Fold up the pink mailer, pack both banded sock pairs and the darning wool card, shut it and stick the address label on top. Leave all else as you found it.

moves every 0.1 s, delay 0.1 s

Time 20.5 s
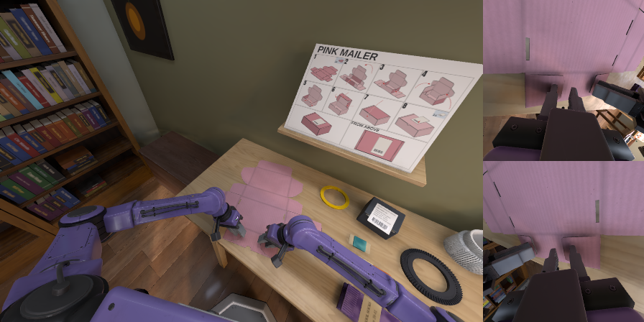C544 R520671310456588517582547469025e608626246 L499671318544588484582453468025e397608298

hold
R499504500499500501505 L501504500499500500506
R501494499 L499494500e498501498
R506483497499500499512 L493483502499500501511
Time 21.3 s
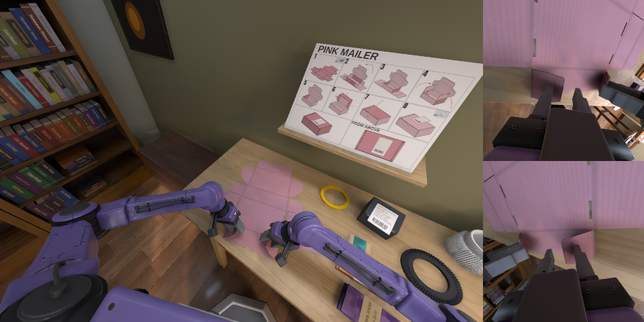C544 R524663308460590515584543468041e611623246 L495663319540590485585457468041e395605298

R535481487494500483500e513478511 L465481513506500517500
R533477491493500483500e509477517 L470477515506500517500
R538482505494500484500e508478517 L475482530506500516500
R546492523494500486500e506482515 L481492548505500514500
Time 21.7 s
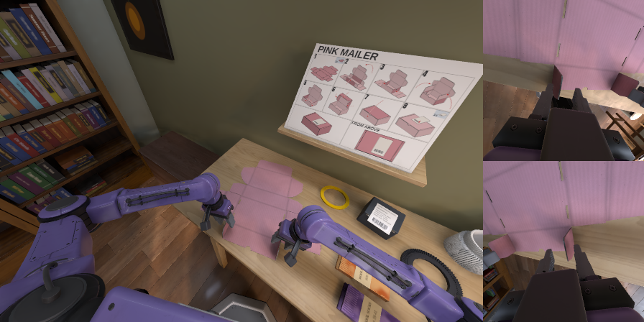C544 R535657304476597509590526465041e615616249 L485657323524597491590474466041e393598299

R551503542495500489500e501488514 L491504564504500511500
R549510555497500493500e495494516 L501511573503501508500
R544514562498500495500e488499520 L510515575502501505500
R539516565499499496500e483502524 L515516575502500504500
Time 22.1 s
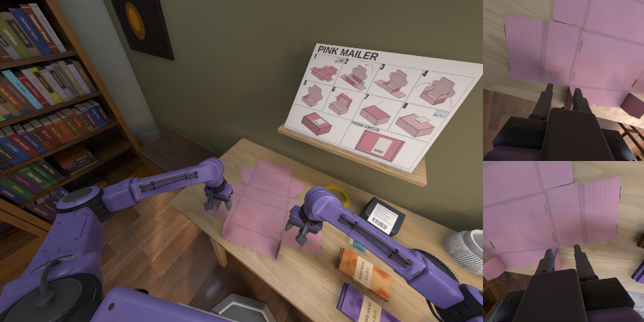C544 R550658317487599505592514464041e615612254 L482657343513599495593486465041e399597305

R538517568499500496500e477502530 L518517576502500504500
R536520568499500496500e473502532 L519520575502500504500
R530527557e473504528 L517528563502500503500
R522533542500500497500e475507520 L513533546
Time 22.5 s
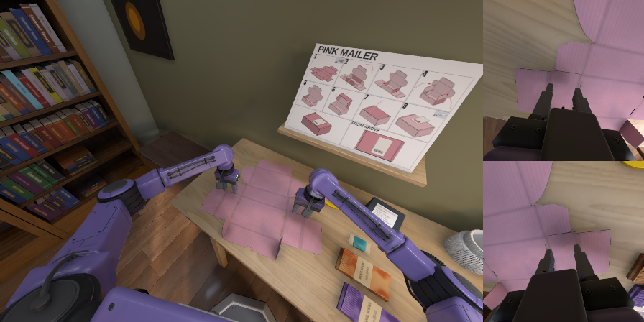C544 R562664338491600502593509464041e609612263 L487663367508600495593491464041e417600314

R513527524 L507527526503500501500
R506516511 L503516512
hold
hold
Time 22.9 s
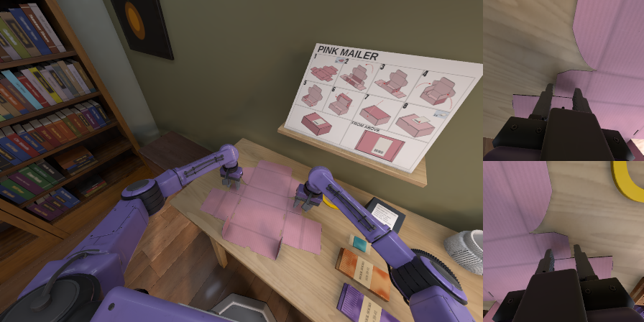C544 R566671347493600502593507464041e602614268 L490671375507600497593493464041e430603316

hold
L500500500500500500500
L500500500
hold
R500501500 L500501500
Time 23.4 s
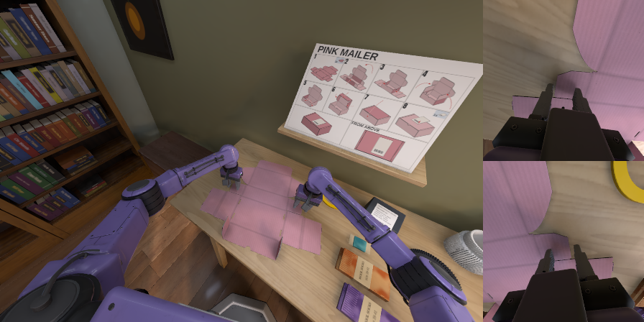C544 R566672347493600502593507464041e602614268 L490672376507600498593493464041e430603316

R499506502 L501506501
R498511503 L502511502
R497513503 L502513502
R498511502 L502511501
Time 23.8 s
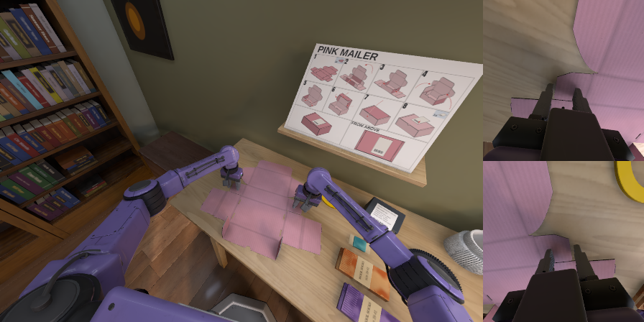C544 R566674347493600502593507464041e602614268 L490674376507600497593493464041e431603316

hold
R498503500 L502503499
R496503501 L504503499
R494502502 L506502498
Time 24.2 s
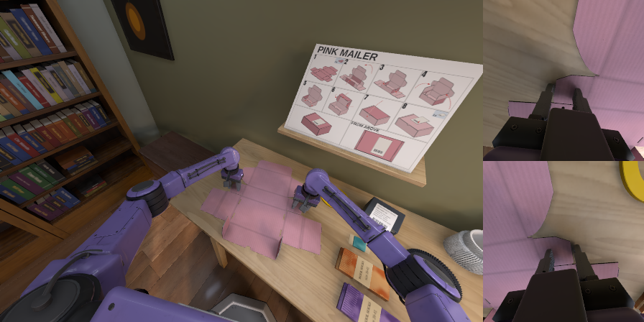C544 R566675348494600503593507464041e601615269 L490675377507600498593493464041e432604316

R493502502 L507502497
R492502502 L507502497
L506502498
R496501502
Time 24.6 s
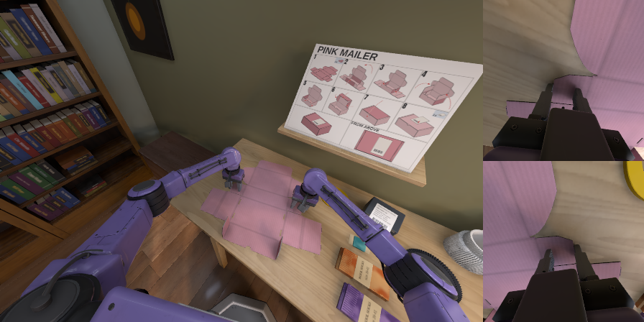C544 R564675348495600502593506464042e600615270 L491675376506600498593494464041e433604316

R496500502 L505500498
R496498502 L504498498499500499500
R495495502 L505495498
R495491501e499501500 L505492498e500500500
R494488501 L506488498e499499500
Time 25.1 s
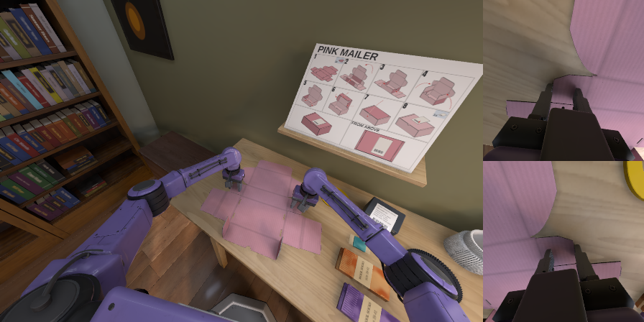C544 R564675348495600502593506464042e600614270 L491675376505600498593494464042e433603316

R494486501 L506486497e499499500
R493486502 L507486497
R492486503 L509486497
R491487503 L510487497
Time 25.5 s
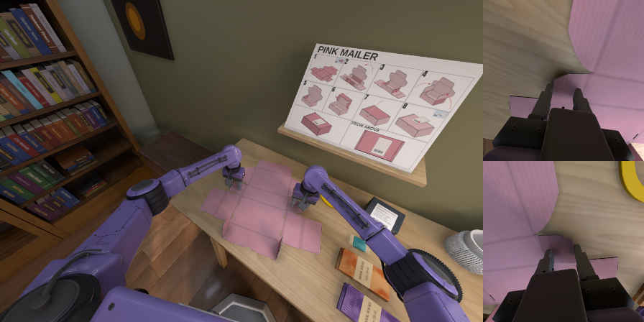C544 R564671349495600502593506464042e600614270 L492671376505600498593495464042e432603316

R491488503 L509488497
R496492501502499504500 L504493498499500496500
R503499498503499507500 L497500501497500493500
R508513496504500510500 L492513503496500490500
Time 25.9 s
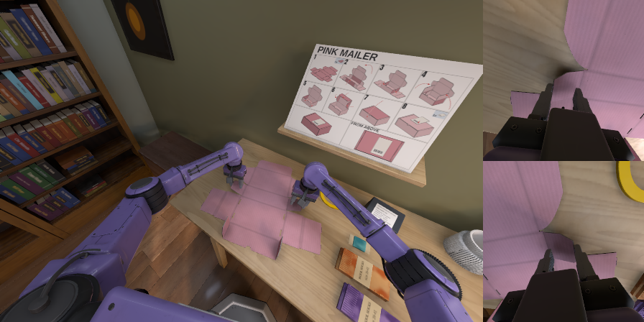C544 R563668349494600502593506464042e600612272 L493667376505600498593494465042e432601317

R511523495504500511500e515506481 L489523504496500489500
R510521497503500508500e512503486 L491522503497500492500
R506514498
hold
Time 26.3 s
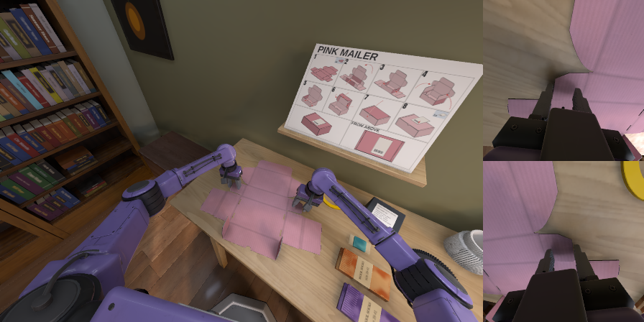C544 R565673348484599506592517465041e604614266 L491672376516599494592483465041e430604316

L499501500500500499500
hold
hold
R499500500501500501500 L502501500500500499500
